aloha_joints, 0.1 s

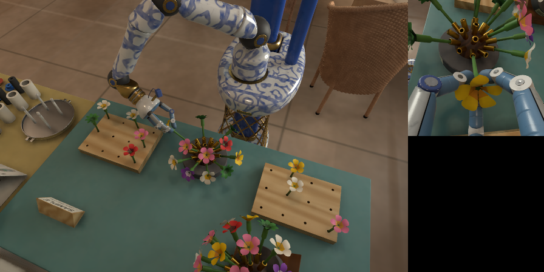R joints 51 54 -3 94 42 82 -52, 403 -192 123, 18 82 -54, 92 -34 -22, 9, tips 0 -12 145, 12 7 145, -10 6 145. Torso joints 565. Base. Camera 899 139 867, -55 -22 -81, -36 93 -1
[0.893, 0.942, -0.045, 1.635, 0.726, 1.424, -0.908, 0.06, 0.000, -0.012, 0.145, 0.012, 0.007, 0.145, -0.010, 0.006, 0.145, 0.565, 0.000, 0.000, 0.000]

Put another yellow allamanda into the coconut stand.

[0.889, 0.947, -0.039, 1.649, 0.733, 1.406, -0.918, 0.00, 0.000, -0.007, 0.143, 0.001, 0.002, 0.139, -0.001, 0.002, 0.140, 0.565, 0.000, 0.000, 0.000]
